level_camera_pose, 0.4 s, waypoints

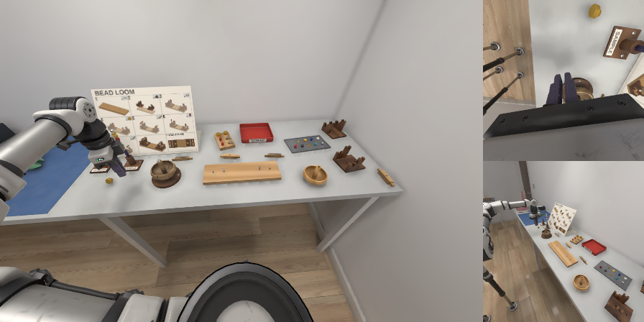R -413 410 376, 0 100 0, -42 0 91, 7. Camera 520, 0 69 72, 100 0 0
R397602344500600500458500591007

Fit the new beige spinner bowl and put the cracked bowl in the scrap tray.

R389605343491598516496484599042
